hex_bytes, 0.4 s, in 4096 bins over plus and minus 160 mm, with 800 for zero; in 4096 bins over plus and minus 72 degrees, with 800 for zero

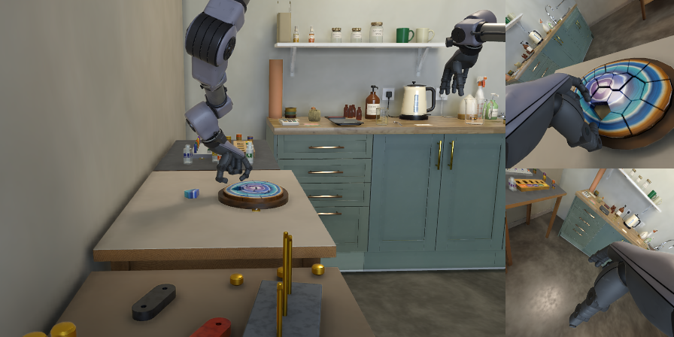R 635 73 1566, 0 100 0, -4 0 100, 96, tips 15 -12 123, 26 105 124, 5 106 125, -16 106 122, -40 102 103. L -59 331 1404, -1 100 1, -73 0 -68, 25, tips 15 -18 108, 23 -74 109, 5 -43 75, -11 -40 66, -27 -37 60. Base. Camera 375, 0 20 98, 100 0 0

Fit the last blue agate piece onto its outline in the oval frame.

8008008008008008000008008008008008008008008008008008008008008008006BF9807FA807802B76BC7800800800800800800800800800800800800800800800800800800
